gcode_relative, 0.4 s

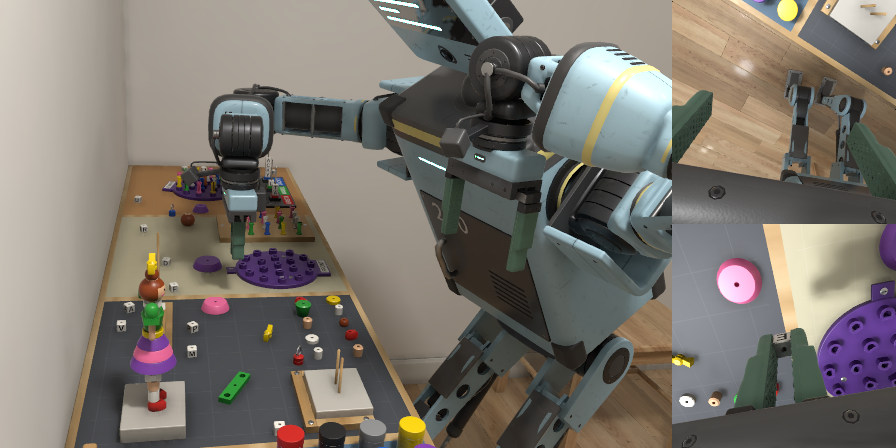R 440 -229 93, 0 0 -100, -27 -96 0, 13. L 321 244 280, 0 0 -100, 0 -100 0, 110. Base. Camera 876 809 576, -49 -80 -35, -86 50 8

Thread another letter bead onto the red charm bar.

T1 G91 G1 X-44.1 Y-79.1 Z16.4 A0.0 B0.0 C0.0 S6.9
